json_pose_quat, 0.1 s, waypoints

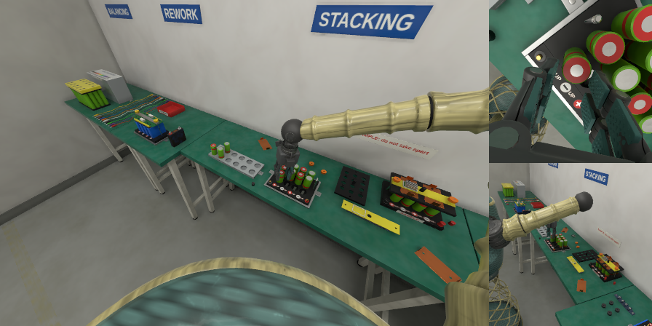R 652 -77 86, 0 0 -100, 24 -97 0, 39. Camera 132 13 644, 70 12 -70, 17 -99 0
{"arm": {"position": [0.652, -0.077, 0.086], "rotation": [0.001, -0.993, -0.120, -0.003], "gripper": 0.039}}

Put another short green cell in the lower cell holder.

{"arm": {"position": [0.659, -0.056, 0.124], "rotation": [-0.001, -0.993, -0.121, -0.002]}}
